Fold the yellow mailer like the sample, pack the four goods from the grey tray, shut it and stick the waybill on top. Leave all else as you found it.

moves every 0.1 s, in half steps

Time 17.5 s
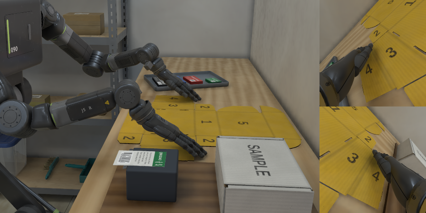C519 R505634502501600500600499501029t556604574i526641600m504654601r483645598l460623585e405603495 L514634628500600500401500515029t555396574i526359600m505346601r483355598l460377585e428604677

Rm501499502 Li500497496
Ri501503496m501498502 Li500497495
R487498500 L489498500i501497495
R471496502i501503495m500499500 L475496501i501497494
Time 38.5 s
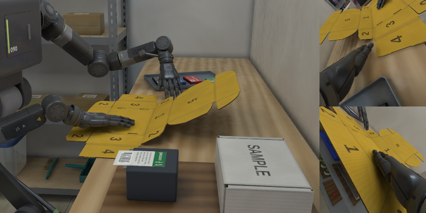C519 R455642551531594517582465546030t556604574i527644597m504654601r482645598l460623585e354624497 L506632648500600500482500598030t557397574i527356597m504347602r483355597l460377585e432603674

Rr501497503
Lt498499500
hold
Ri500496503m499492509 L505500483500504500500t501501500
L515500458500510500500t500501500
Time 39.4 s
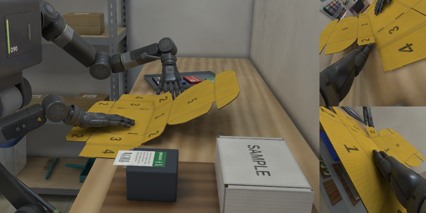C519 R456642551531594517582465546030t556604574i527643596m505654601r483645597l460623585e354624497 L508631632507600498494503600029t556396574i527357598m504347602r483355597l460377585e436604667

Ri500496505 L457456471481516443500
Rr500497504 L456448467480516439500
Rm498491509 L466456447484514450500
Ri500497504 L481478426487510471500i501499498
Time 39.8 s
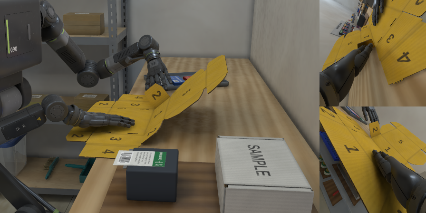C519 R455642551531594517582465546030t556604574i527643597m504654601r482645598l460623585e354624497 L502622624540590485507514599028t555396574i527357597m504349605r483355597l460377585e422614669

Rr501498502 L495504421491508488500i500499499
Rm499491509r501497503 L505522421m500497497
Ri500498502 L509532433m500497497
L512538440500500500500m501498497
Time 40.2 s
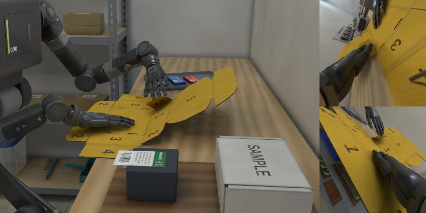C519 R455642551531594517582465546030t556604574i527644597m504654601r482645598l460623585e354624497 L503626610542589481510516598030t555396574i527356596m504347602r483355597l460377585e421617662

L510534458m501498498e498512467
Ri500497503 L506520476
Ri500496504 L498488494501500504500
Rm499490510 L485452506506500511500m500500499
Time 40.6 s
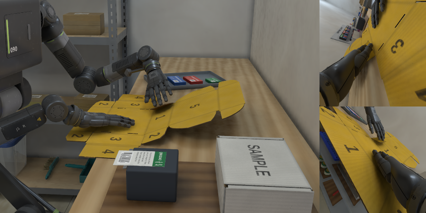C519 R455642551531594517582465546030t556604574i527643597m504654601r482645598l460623585e354624497 L503628606541589481510516598031t555396574i527356596m505345600r483355597l460377585e421618658

L460432502515502522500m500499499
Rr501497503 L435440490529504534500m500500499
L416456480541506542500m500502502e553462506
L409468474546506545500e563448515
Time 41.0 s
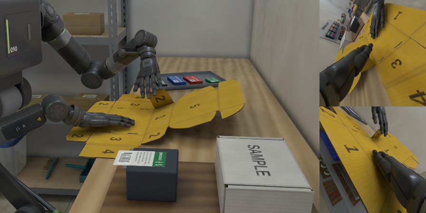C519 R455642551531594517582465546030t556604574i527643597m504654601r482645598l460623585e354624497 L490618605521598499511499599030t555396574i527356596m505346601r483355597l460377585e429613660

L420488474542506540500e556444524
Ri500497503m499490510 L439518473531504531500e539456526
L463546473518502521500e518472525
L482562475e499494515
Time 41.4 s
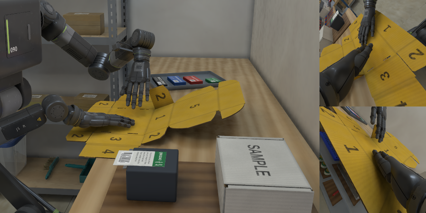C519 R456642551531594517582465546030t556604574i527643597m504654601r483645598l460623585e354624497 L478622601503598517515482597030t555396574i527356596m505346601r483355597l460377585e437605665

R495498498i500497504 L495564474
R496462495495502510500i500496504 L498568477
R500434472493498511500i500497504m499490510r500498502e539490479 L499554481
R508424433491488512500i500501499m500493507r500501499 L497534491m499501502
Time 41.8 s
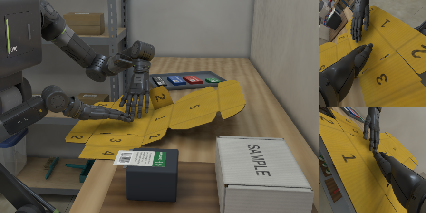C519 R455634548527595514583469547024t556604574i527640600m503644611r483642600l460623585e357623497 L478631597503599514514486598033t555396574i527355595m505341594r482354595l460377585e435607665

R514434393490478514500i500503497m501506495r499502498 Lm499506508
R519444367487472517500i500503497m501509491r499502498 L497518497i500502502m499507510r500501502
R520452358488470519500m501507492e546418398 Li501503503
R522452356488468519500m500504495r500501499e544420418 Lm499508509
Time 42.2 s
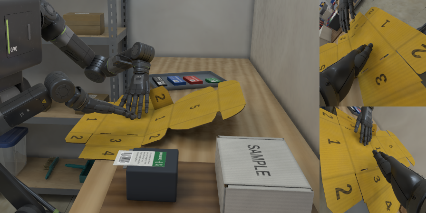C519 R458624524514598510575483564029t556604574i527644597m504652603r482644598l460623585e367610477 L478632597503599511514489598032t555396574i527356595m505342596r482354596l460377585e433608665

R532460360489466517500m500502498e551430443 Li500503503m498510511r500502503
R551470366490466514500 Lm498510511
R575488379491464512500 Li500502503m498508509
R594502395490464508500 Li500503503m498507509
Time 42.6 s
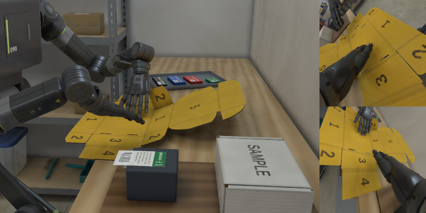C519 R468619500504600506560493580030t556604574i527644597m504654602r482645597l460623585e379598469 L478632596503599510514489598031t555396574i526357597m505343597r482355598l460377585e433608665

R597512411491468505500 Li501502503m498508509r501502502
R588516425492472503500 Lm498508510
R578518433492476503500 Lm498510511
R567524444492478503500 Li500502502m498510512r500501500
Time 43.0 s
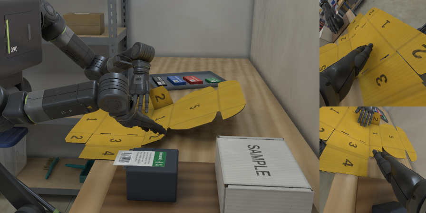C519 R484622486501600502544498590030t556604574i527644597m504653602r482645597l460623585e400587474 L478631596503599510515490598031t555396574i527357597m505343597r482355598l460377585e433608665

R547550459494486502500 Li500501501m498511513
R527572475496492501500
R509560488 Li500501501m497513515r500502502
Lm497513514
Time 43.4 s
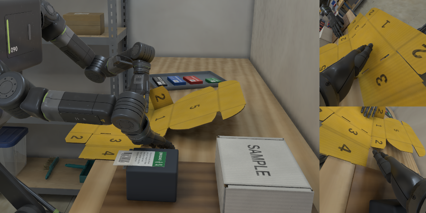C519 R489632482500600500539500592030t556604574i527644597m504653602r482645597l460623585e411582481 L478631596503599510515490598031t555396574i527357597m505343598r482356597l460377585e433608665

Lm497513514
R499500498 Lm497513514r500502502
Lm497513514r500502502
Lm497514514
Lr501501502
Lm497515515
Lm498517516
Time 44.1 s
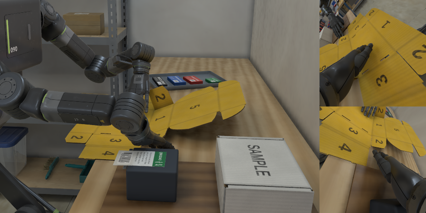C519 R489632482500600500539500592030t556604574i527644597m504653602r482645597l460623585e411582481 L478631596503600509515490598030t555396574i527357598m504344599r482357599l460377585e433608665

R512500521500492500500 Li501500500m498518517r500499500
R525500551500484500500 Lr500499499
R523492568502480489500 Lm498518517
R503482561504482475500 Li500499499m498518517r500500499
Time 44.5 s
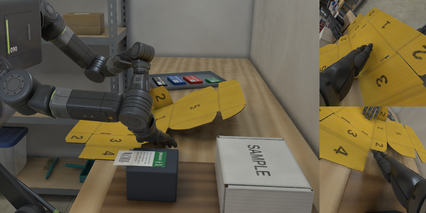C519 R492632489502600500532499595030t556604574i527643598m504653602r482645597l460623585e414581485 L478631596503600509515490598030t555396574i527357598m504345600r482356599l460377585e433608665

R484468550505482462500i500501499
R474450552506482453500 Lm498519518
R478448561506482453500 Lr500498497
R490466572508486465500i501501498 Lm498520518r500498496
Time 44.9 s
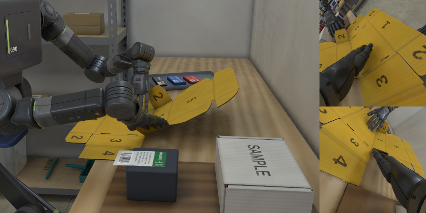C519 R490625499529596505519489598029t556604574i526643598m504653602r482645597l460623585e400593479 L478631596503600509515491598030t555396574i527356597m504346600r482357600l460377585e433608665

R506492581508492482500i501501498 Lr500498496
R518516579506496493500i501502497 Lm499520518r500497495
R522532571i500501498 Lr500497495
R521542558i500502497m501502497 Lr500497495
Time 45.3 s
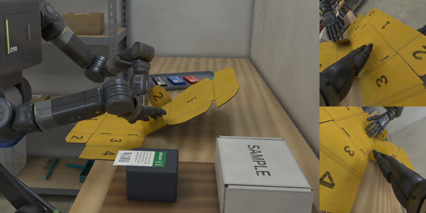C519 R492626513536593510515484598029t556604574i527642599m504653603r482645597l460623585e400599484 L478631596503600509515491598030t555396574i527356597m504346601r482356599l460377585e433608665

R518538544i500501498m501502497 Lr500500499
R511524524 Lm499521519r500501500
R500496506501500502500 Lm500521519r500502501
R486454492500502506500 Lr500498496
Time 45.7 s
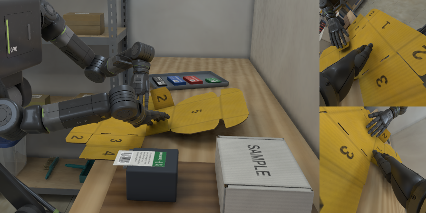C519 R494630519536593510514484598029t556604574i526641600m504655600r482645597l460623585e401600487 L478631596503600509515491598030t555396574i527356597m504346601r483358601l460377585e433608665

R470422483503504514500 Lm500521519
R444412474504510522500m500500501e480472452 Lm500521519r500497495
R420422468507514530500m500499502 Lr500497495
R408428463506518534500 Lm500522519r500497495
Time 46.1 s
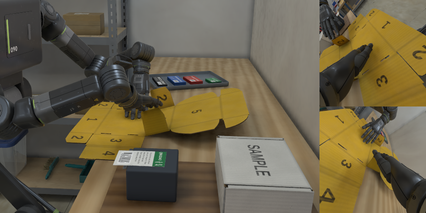C519 R484616515525596510522484596029t556604574i526641600m505655601r482645597l460623585e398596480 L478631596503600509515491598030t555396574i527356597m504346601r483357600l460377585e433608665

R400436466508518533500 Lm500521519r499497494
R390450474510520528500 Lm500522519r500499498
R377474485513520519500
R366504500515520507500 Lr500498498
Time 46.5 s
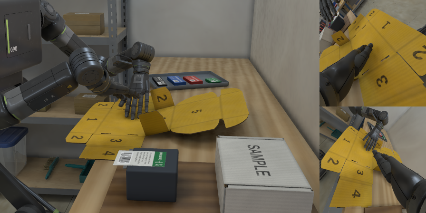C519 R463606510510599514537483591029t556604574i526641600m505654602r482645597l460623585e385596470 L478631596503600509515491598030t555396574i527356597m504346601r483357600l460377585e433608665

R362528512515520501500 Lm500522519r500498498
R370540518516518496500e329516475 Lm500522519r499497496
R381540518515516494500e331498485 Lr499497496
R388538520514514493500e336490500
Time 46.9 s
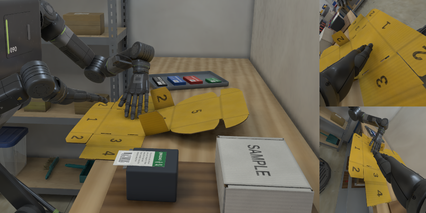C519 R438612513514596523547473584029t556604574i526641600m505654602r482645597l460623585e353599465 L478631596503600509514491599030t555396574i527356597m504346602r482356599l460377585e433608665

R394536520513514495500e347510535 Lr500498497
R402534517511514496500e368536570 Lr500498497
R438524510e416536561
R474512503e463518533 Lm501523519r500498498
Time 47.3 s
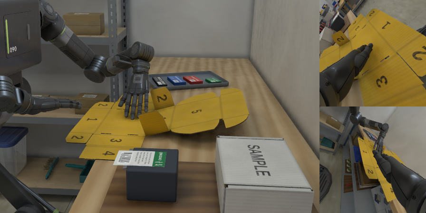C519 R420618516520594528553465577029t556604574i526641600m505654602r482645597l460623585e328603474 L477631596503600509514491599030t555396574i527356597m503346602r482356599l460377585e433608665

R500504500
Lm502523519r500498497
hold
Lm501522518r500500499
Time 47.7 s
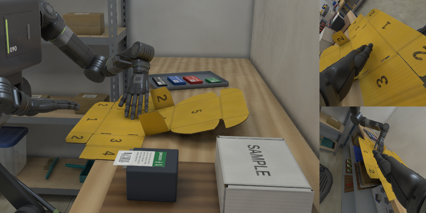C519 R420618516520594528553466578029t556604574i526641600m505654602r482645597l460623585e328603475 L478631595503600509514491599029t555396574i527356597m504347602r482354596l460377585e433608665

Lr500501501
Lm502522518
hold
R506502504
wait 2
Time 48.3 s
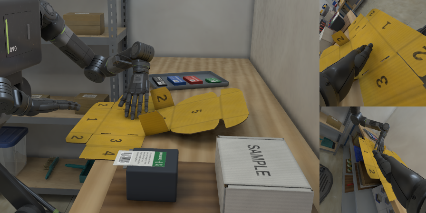C519 R420618516519594528553466578029t556604574i526641600m505654602r482645597l460623585e328603475 L478631595503600509514491599030t555396574i527356597m504347602r482355597l460377585e433608665

Lm502522519
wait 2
R463534522507504495500
R425570545512510491500
R408600562516514490500
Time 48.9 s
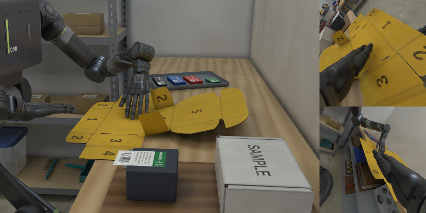C519 R414624520522592531554461575029t556604574i526641600m505654602r482645597l460623585e318605482 L478631595503600509514491599030t555396574i527356597m505346601r482355597l460377585e433608665

R423602564515516488500
R456608567515516488500 Lm501523520
R488606571515516488500e461524621
R517590581511514490500e496536606 Lm502523520
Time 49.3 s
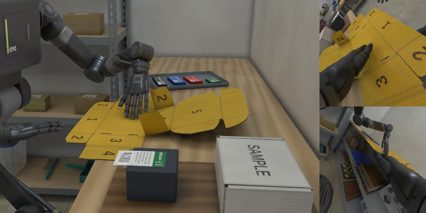C519 R404644533533587537558450564029t556604574i526641600m505654602r482645597l460623585e301607507 L477631596503600509514490599030t555396574i527356597m504346601r482355597l460377585e433608665

R535566589509514490500
R555536599506512493500 Lm502524520
R568514603505510496500
R575502605503508497500e549538540 Lm502524520
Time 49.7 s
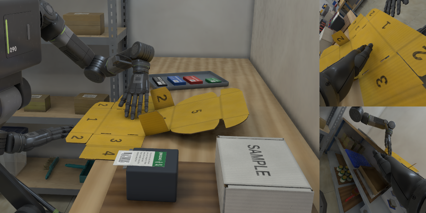C519 R413653551541583538560444557029t556604574i526641600m505654602r482645597l460623585e306615523 L478631596503600509514491599030t555396574i527356597m504346601r482355597l460377585e433608665

R571496600503508497500e546532515
R544480567e528518500
R517462530e508504499
R503450503e497498486
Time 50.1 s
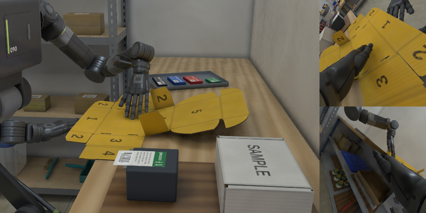C519 R421650565543582538561443554029t556604574i526641600m505654602r482644598l460623585e312619525 L478631596503600509514491599030t555396574i527356597m505346602r482355597l460377585e433608665

R506448498e503500473
R516450496501500497500m500501499 Lm502524520
R524448495m500501498
R533452497r500504496
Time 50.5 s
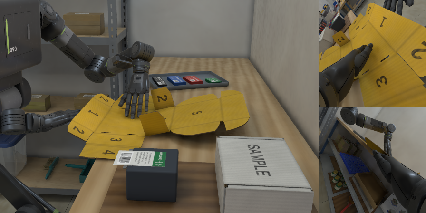C519 R423641565543582538561443554028t556604574i526641600m505653603r483641602l460622587e314620522 L478630596503600508514491599030t555396574i527356597m504346602r482355597l460377585e433608665

R543456495501500497500r500505495l500502498 Lm502525520
R551462494r499507492l499502497e553524489
R557468492r499508490l499502497e561524474
R556476490500500500500r497507491e561522475
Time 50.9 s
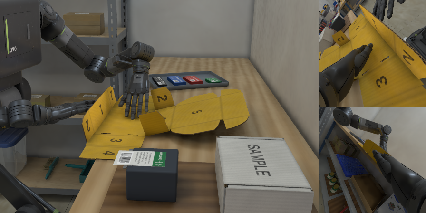C519 R431635564544581539561442554028t556604574i526641600m505653602r485644599l462621587e322624521 L478631596503600509514491599029t555396574i527356597m504347602r482355597l460377585e433608665

R553488489499500503500r496505493l498503496
R548496491497500503500 Lm502524519
R541502491497500503500r498500499e545510488
R528504494498500505500r498502495l497501499e529506485
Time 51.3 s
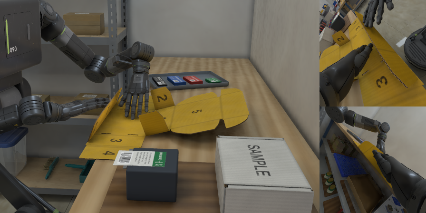C519 R439633563543582538561443555028t556604574i526641600m505653602r483645598l461623584e332627519 L478631595503600509514491599029t555396574i527356597m504347602r482355597l460377585e433608665

R510504492r498503494l497501499
R473508478503498501500r497504493l498501499
R442512453503492497500r497503493l498500500
R427522416504486499500e424446398
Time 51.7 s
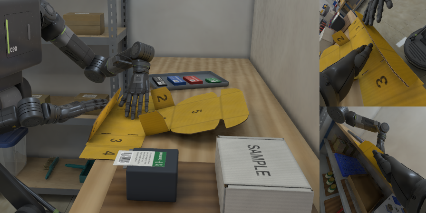C519 R435633559543582539559442556028t556604574i526641600m505653601r481647595l460625582e329624512 L478631596503600509514491599029t555396574i527356597m504347602r482355597l460377585e433608665

R431530387503482501500r499500498e438436384 Lm502524520
R441538368501478504500r501498503e453436396
R449534361499478504500r502495507l499500500
R458518356493476511500r502498504 Lm503523520
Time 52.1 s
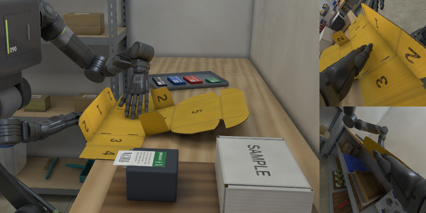C519 R423639538537581545552442563028t556604574i526641600m505653601r481646596l458624583e319613493 L478631595503600509514491599029t555396574i527356597m504347602r482355597l460377585e433608665

R469498352485476518500r501499502l501499502
R482480351476476528500l502500500
R491468352472478534500
R493462353470478539500l501500500 Lm502523519
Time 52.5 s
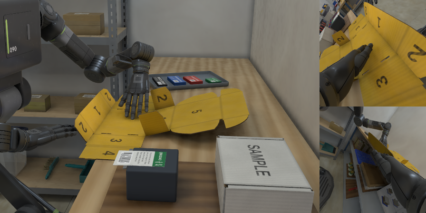C519 R418637510518591538548458577028t556604574i526641600m505653601r482645597l460624584e324601474 L478631596503600509514491599030t555396574i527356597m505347602r482355597l460377585e433608665

R495462365471480536500l500499501
R498474407479486525500
R500488460l500499501
hold
